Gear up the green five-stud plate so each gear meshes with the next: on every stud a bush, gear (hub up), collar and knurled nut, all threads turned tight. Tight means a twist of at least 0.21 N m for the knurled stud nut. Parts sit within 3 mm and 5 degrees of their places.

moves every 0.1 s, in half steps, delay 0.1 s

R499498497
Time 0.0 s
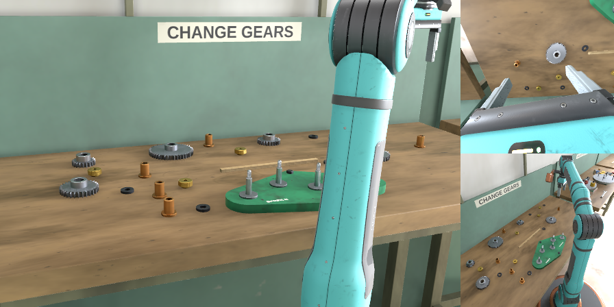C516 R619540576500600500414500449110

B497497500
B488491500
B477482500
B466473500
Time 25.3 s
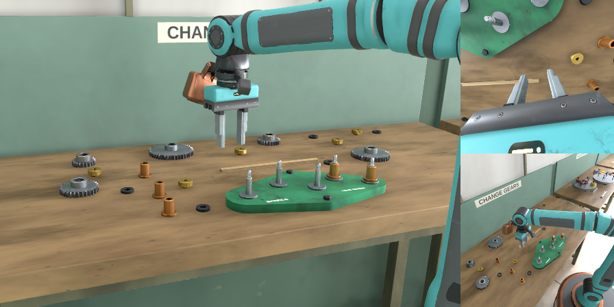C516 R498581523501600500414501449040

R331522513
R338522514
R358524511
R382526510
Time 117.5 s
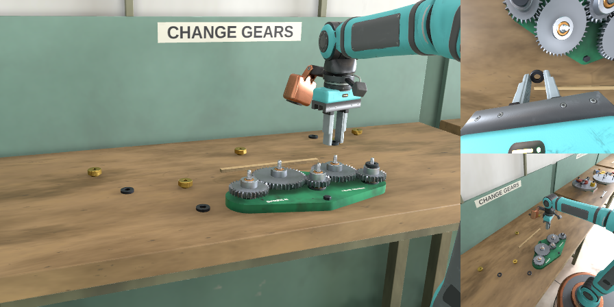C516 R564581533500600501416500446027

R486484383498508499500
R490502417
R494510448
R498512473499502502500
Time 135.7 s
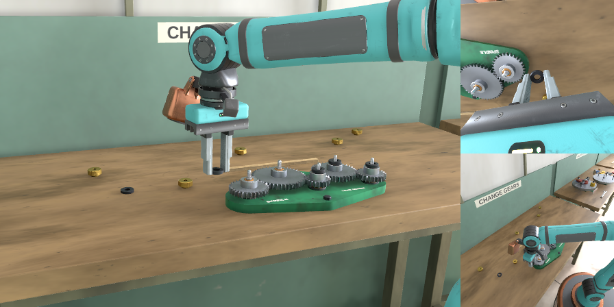C516 R502580485500600500414500449027

R586492527
R561506520
R538512513
hold
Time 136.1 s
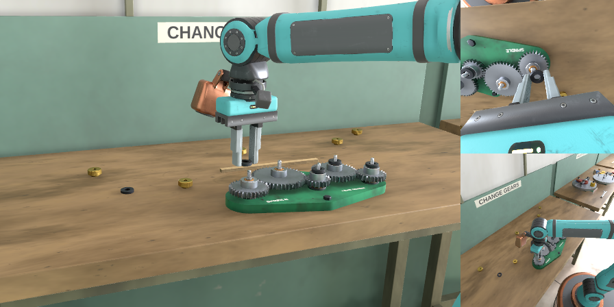C516 R512580489500600500414500449027

R508506501
hold
hold
hold
R501506498
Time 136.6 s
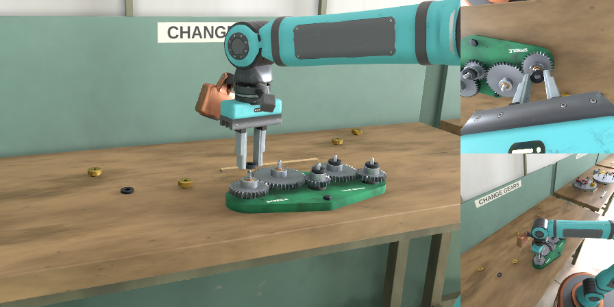C516 R514581489500600500414500449027

R501514498
R501524498
R503528499
R503528499
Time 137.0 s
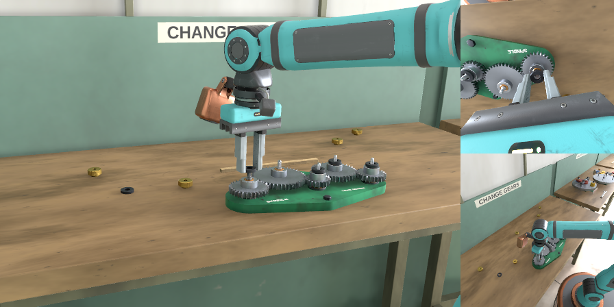C516 R514584489500600500414500449027

R503524499
R501514498
hold
R501502498
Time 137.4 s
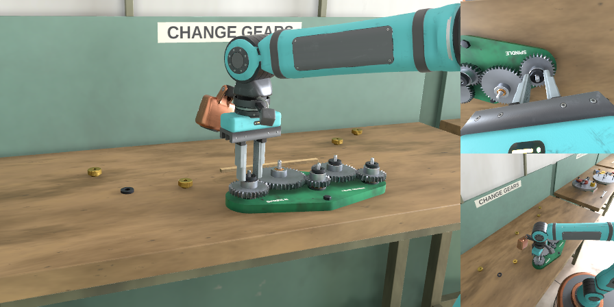C516 R514587489500600500414500449027

hold
hold
R501500498500500500510
R501498498500500500521
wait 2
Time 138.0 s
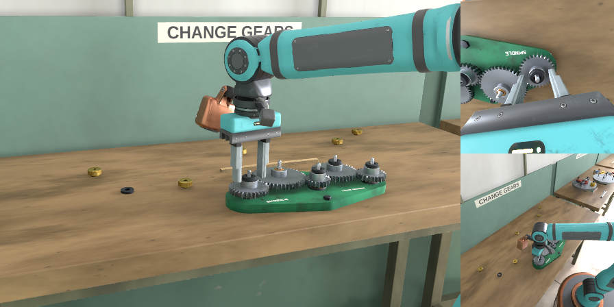C516 R514587489500600500414500449048

hold
hold
R501484498
R498468499
R481444503
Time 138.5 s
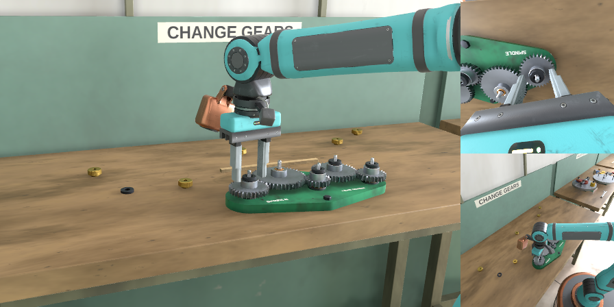C516 R514587489500600500414500449048

R456432508
R415452518
R379484523
R355514529
